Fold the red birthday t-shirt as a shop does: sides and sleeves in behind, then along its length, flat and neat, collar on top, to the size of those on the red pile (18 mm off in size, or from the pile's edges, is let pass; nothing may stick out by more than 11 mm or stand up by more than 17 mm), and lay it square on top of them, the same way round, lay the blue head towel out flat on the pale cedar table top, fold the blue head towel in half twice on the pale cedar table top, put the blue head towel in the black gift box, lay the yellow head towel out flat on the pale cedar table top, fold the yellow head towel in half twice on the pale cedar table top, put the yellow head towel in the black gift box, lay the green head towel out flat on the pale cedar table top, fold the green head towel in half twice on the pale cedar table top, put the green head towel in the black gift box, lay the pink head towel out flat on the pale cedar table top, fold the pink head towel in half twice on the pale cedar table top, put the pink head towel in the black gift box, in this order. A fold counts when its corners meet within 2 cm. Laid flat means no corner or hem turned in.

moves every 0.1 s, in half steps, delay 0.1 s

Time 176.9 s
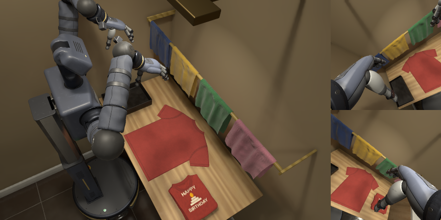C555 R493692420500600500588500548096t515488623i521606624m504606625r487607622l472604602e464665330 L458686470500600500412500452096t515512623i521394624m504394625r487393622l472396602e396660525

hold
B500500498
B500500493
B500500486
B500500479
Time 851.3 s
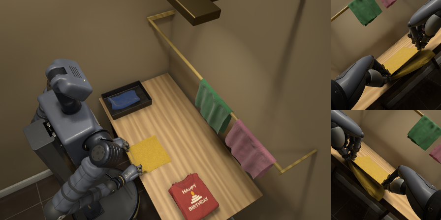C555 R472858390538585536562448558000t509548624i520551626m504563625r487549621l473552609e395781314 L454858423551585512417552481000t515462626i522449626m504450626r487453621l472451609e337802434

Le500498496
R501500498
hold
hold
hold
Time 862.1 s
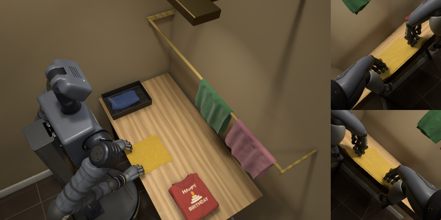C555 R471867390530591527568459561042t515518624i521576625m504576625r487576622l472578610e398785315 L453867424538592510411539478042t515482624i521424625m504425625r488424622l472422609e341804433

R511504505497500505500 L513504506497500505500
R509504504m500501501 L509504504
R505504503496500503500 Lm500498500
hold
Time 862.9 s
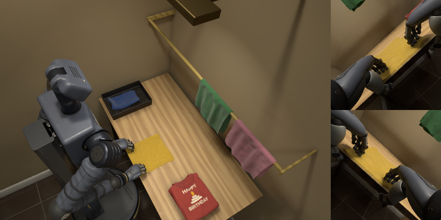C555 R473867391528593525569462562043t515518624i521576625m504576625r487576622l472578610e398786317 L456867425535593509409536477042t515482624i521424625m504424625r488424622l472422609e343805434

R500506500502500501500r501498500l500498500 L499504502500500500500t501499500r500502500l500503500
R500506500503500499500t501505500i500498500m500499500r501495500l500495500 L500504500501500498500t501495500i500502500m500501500r500505500l500505500
R498506499504500497500t500502500i500497500m500497500r500498500l500498500 L498504499502500496500t500497500i500503500m500503500r500502500l500502500
R497506501505500494500t501504500i500498500m500499500r500496500l500497500 L498504499502500492500t500496500m500502500r500504500l500503500e496496500
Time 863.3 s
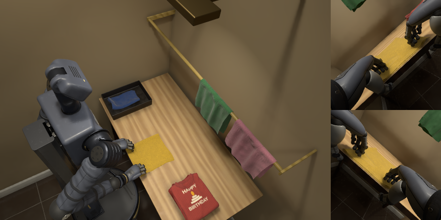C555 R473867391530592527568460561040t515520624i521575625m504576625r488573622l472575610e399786316 L456867425536593509410537477039t515479624i521425625m504424625r488427622l472425609e342805433

R496506500508500493500t500502500i500497500m500497500r500499500l500499500 L496504498502500490500i500503500m500503500r500501500l500501500e495496502
R495504497508500493500t500501500i500499500m500499500r500497500l500497500 L495504497502500490500i500501500m500501500r500503500l500503500
R493504497508500493500t500506499i500496500m500498500 L494504495502500490500t500493499i500504500m500502500r500503500l500503500
R493504497508500493500t500503500i500495500m500495500r500497500l500497500 L494502495502502490500t500497500i500505500m500505500l500503500
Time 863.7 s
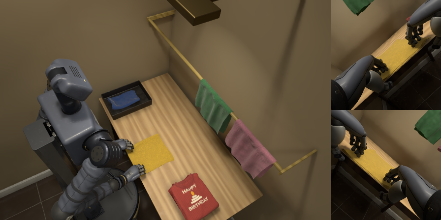C555 R473867391535588531566453559037t515522624i521573625m504575625r488571622l472573610e402787313 L455867425543590511413544478035t515477624i521427625m504426625r488430622l472427609e341804434

R495502497508498493500 L495502496502500490500e499502513
R494502499506500492500t500502501i500495500m500495500r500497500l500497500 L496502498502500490500t500499501i500505500m500505500r500502500l500502500
R494504499506500492500i500496500m500495500 L495504496503500488500m500505500r500502500l500502500
R495504497509500491500t500503500i500495500m500495500r500497500l501497500 L493504497501500487500t500497499i500503499m500502499r500504500l500504500
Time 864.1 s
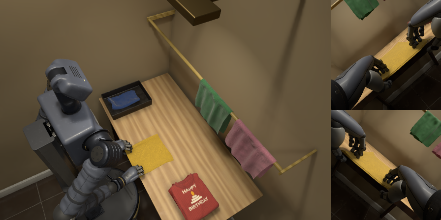C555 R472867391540584536563446556029t515526624i521569626m504571625r488567622l472570610e404787312 L454867424550586513417551480027t515473625i521431626m504430626r488433622l472430609e341805438

R495504497510500489500m500495500 L493504497502500486500t500498500i500504500m500504500r500502500l500502500
R493504497510500489500t500504499i500496499m500498499r500496500l500496500 L495504496504500486500t500496499i500503499m500502499r500504500l500504500
R495504497509500491500t500501500m500496499r500499500l500499500 L497502496503500488500t500492498i500505499m500502499
R496504498507500494500t500504499i500495499m500498499r500496500l500496500 L497502496502502492500t499500500i500502500m500501500r500502500
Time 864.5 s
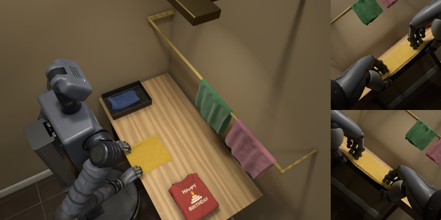C555 R471867390547578542558437552022t515530624i521566626m504568625r488564622l472566610e406789311 L453868423558580515422560481021t515470624i521434625m504433625r488436622l472434609e343806444

Rt500509497i500493498m500497499 L498500499501502494500t500496499i500504499m500502500r500502500l500502500
Rt501515496i500490498m500496499 Lt501492497i500507498m500503499
R498502499500500500500t500498501i500499500m500500501r500499500 Lt502486496i500509498m500505499r500502500l500502500
Rt500499501i500497500m500499500r500498500
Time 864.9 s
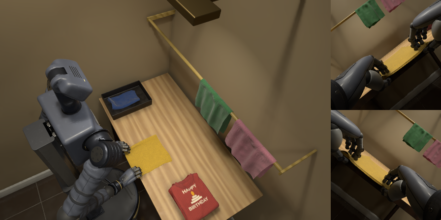C555 R471867390549576544557435550008t516540621i521562625m504565624r488562622l473563610e407789311 L453867423561578515425563482010t516462622i521438624m504435624r488439622l472437609e344807446

Rt500504499i499493498m500497499r500498500l500498500 Lt500496499i500505499m500502500r500501500
Rt500505499i499494499r500497500 Lt499501501i500503499r500502500l500502500
Rt500501500i500496499m500498500 Lt499503501r500502500
Rt500496501r500497499l500499500 Li500502500r500502500l500502500
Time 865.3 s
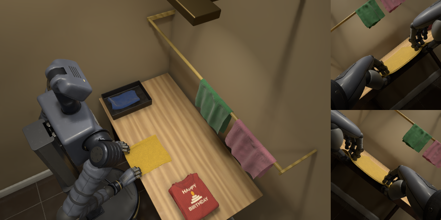C555 R470867390549575544556434550007t516540622i521562625m504564624r487561622l472561610e407789310 L453867423561578515425563482006t516459621i521439625m504437624r488440622l472438609e344807446

Rt500496501l500499500 Lt500502501
Rt500496501i500498500 Lt500503501i500501500m500499501
Rt500497501i500499500
Rt500497501r500498500 Lt499503501r500501500l500501500
Li500500501
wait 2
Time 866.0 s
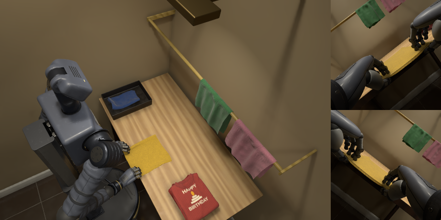C555 R470867390549575544556434550014t515534624i521562625m504564625r487560622l472560610e407789310 L453867423561578515425563482013t515466624i521439626m504437625r488442622l472441609e344807446

Rt500499500i500499500 Lm500501500r500502500l500501500
Rt500502500i500498500 Li500501499r500501500
R499502502t500506499i500495499m500498500e507500494 L500502500t500501500r500499500l500499500
R497500501t501511497i499493498m500496499e509500491 L499498497m500501500l500498500
R497498501t501514495i499490497m500495498r500497499l500499500e509498491 L499496497t501494498i500505499m500502499r500502499l501500500
R496496498t501511496m500495499l500498500e506496492 L497494496t501488496i500508498m500503498l500501500
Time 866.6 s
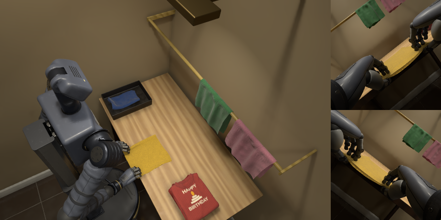C555 R470867390549575544556434550006t516540622i521560625m504562625r487559622l472560610e408789309 L453867423561578515424563482013t515466624i521439625m504438625r488442622l472440609e343806445

R495496497r500498500e506496492 L496494498t502484495i500509497m500504498
R495496497e506498492 L496494498
R496496498t501508497i500492497r500499500l500499500e507496490 L496494498t501492497
R496496498m500497499r500499500 Lm500501500l500501500
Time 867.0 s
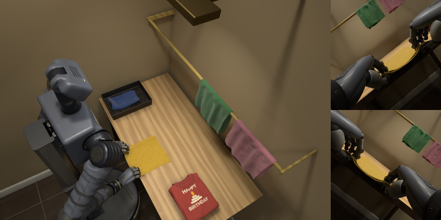C555 R469866390549576544557435550001t516543621i520559625m504559625r487556622l472558610e409788307 L452866422561578515424563482001t516457621i521443624m504441624r488444621l472441609e342806445

Ri500492498r500499500l500499500 L500498500i499507498
L500498500
Rr500499500 Lm500502500
Rt500508497i499492497m501497499r500499500l500499500 Lt501492497r500501500
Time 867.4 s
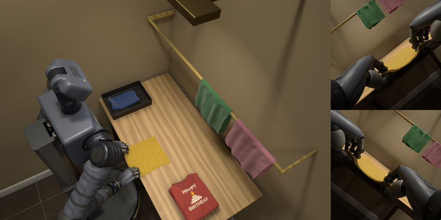C555 R469865390548576544557435550000t516543621i521558625m504558624r487555622l472557610e409787307 L452865422561578515424563482001t516458622i521443624m504440624r488444621l472442609e342805445

Lt501491497l500501500
Rr500499500 Li500507498m500502499
Rt501509497i500492497
Li500508497r500501500
Lm500502499l500501500
Rl500499500 Lt501490496
hold
R501496503499500502500 L500498500499498502500
R501492503496498503500 L502494501
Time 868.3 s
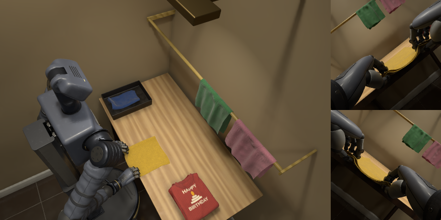C555 R469865390548576544557435550000t516544622i521558625m504558624r487554622l472555609e409787307 L452865422561578515424563482000t516458622i522443625m504441624r488446621l472444609e342805445

R504488502496498503500 L502488501501500503500e492494485
R505486503496500505500 L504486502500500504500
R507482503495500506500 L506484501497500505500
R509480504492500507500 L509482504498500508500
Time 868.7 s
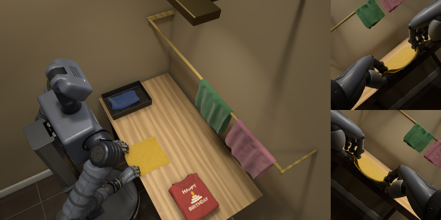C555 R470862390545579541559439553000t516544622i521558625m504558624r487554622l472555609e407785306 L453862422558580515422560481000t516458622i522443625m504441624r488446621l472444609e340804441

R511480505492498507500 L508480506498500510500
R510482507492498507500 L510480507498502510500
R509484504494498508500 L511484505498502508500
R509486504495498506500 L509486504498502508500
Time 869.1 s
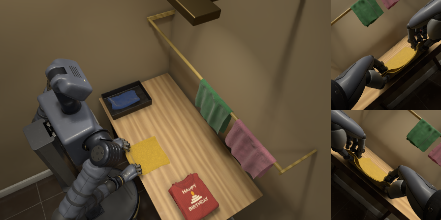C555 R471859391540583537561445557000t516544622i521558625m505558624r487554622l472555609e404783307 L455859423553584513419555481000t516458622i522443625m504442624r488446621l472444609e338802436

R507490503496500505500 L507488503
R505494503496500503500i499491497 L504492502498500504500
L503496504499500502500
Rr500499500 L501500503
